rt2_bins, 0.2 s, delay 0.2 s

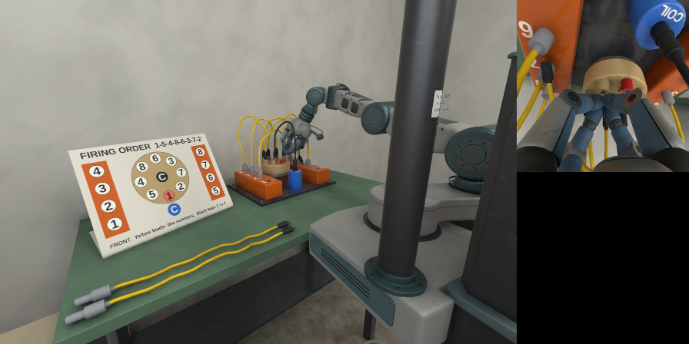R 629 -10 159, 45 26 -86, 16 92 36, 2, tips 0 -10 157, 11 0 158, 0 10 158, -12 0 158. Base. Camera -284 476 355, 90 -33 -27, -36 -93 -5

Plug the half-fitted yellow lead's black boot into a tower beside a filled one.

0 128 128 128 128 128 128 255 128 128 128 128 128 128 128 129 129 128 128 128 128 128 128
